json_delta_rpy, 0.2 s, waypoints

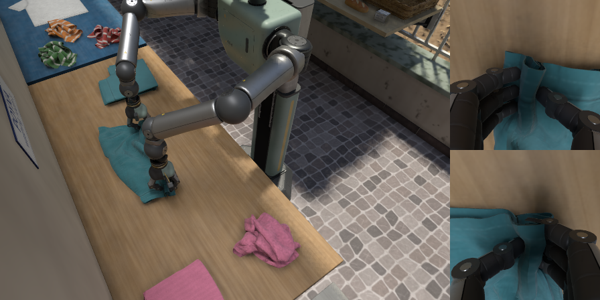R 556 -159 856, 0 0 -100, -94 35 0, 1, tips 0 -8 138, 23 7 143, 0 11 144, -23 8 143. L 612 188 860, 1 0 -100, 99 -15 1, 17, tips 0 21 142, 23 -13 144, 0 -14 145, -23 -14 144. Base. Camera 794 883 1898, -35 -53 -77, -83 56 -1

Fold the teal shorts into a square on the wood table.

{"right": {"position": {"x": 0.2, "y": 0.4, "z": -0.3}, "rotation": {"roll": 0.1, "pitch": 0.0, "yaw": 0.2}, "grip": 0.00, "thumb": {"thumb_x": 0.0, "thumb_y": 17.2, "thumb_z": -9.0}, "index": {"index_x": 0.0, "index_y": -8.1, "index_z": -2.4}, "middle": {"middle_x": 0.0, "middle_y": -13.2, "middle_z": -3.5}, "ring": {"ring_x": 0.0, "ring_y": -8.0, "ring_z": -2.3}}, "left": {"position": {"x": -2.4, "y": 0.2, "z": -4.3}, "rotation": {"roll": 0.2, "pitch": 0.7, "yaw": 0.7}, "grip": 0.00, "thumb": {"thumb_x": 0.0, "thumb_y": -26.2, "thumb_z": -11.7}, "index": {"index_x": 0.0, "index_y": 11.7, "index_z": -4.0}, "middle": {"middle_x": 0.0, "middle_y": 12.4, "middle_z": -4.4}, "ring": {"ring_x": 0.0, "ring_y": 11.8, "ring_z": -4.0}}, "base": {"forward": 0.0, "left": -0.1, "turn_left": 0.0}}
